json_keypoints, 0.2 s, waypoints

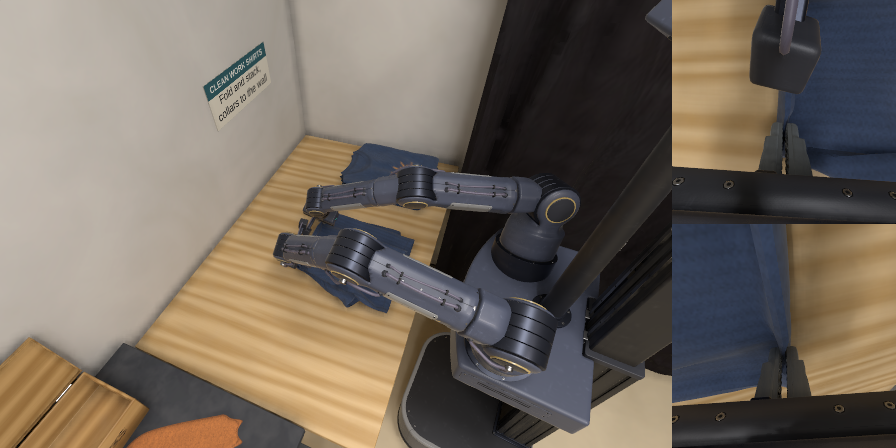R 691 -113 45, 23 -41 -88, 97 10 21, 5. L 673 62 45, 23 -46 -86, -97 -10 -21, 3. Base. Camera 195 613 980, 35 -58 -74, -88 -48 -5
{"right": {"points": [663.2, -63.1, 150.6, 678.9, -114.1, 42.4, 703.2, -111.6, 47.6]}, "left": {"points": [646.1, 117.1, 147.7, 662.1, 60.4, 42.5, 684.8, 62.6, 47.4]}, "base": [0.0, 0.0, 0.000]}

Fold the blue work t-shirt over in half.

{"right": {"points": [660.5, -63.8, 154.6, 678.4, -114.6, 46.8, 698.5, -112.5, 51.2]}, "left": {"points": [644.2, 116.8, 151.7, 661.8, 60.2, 46.9, 681.3, 62.1, 51.0]}, "base": [-0.1, -0.1, 0.001]}
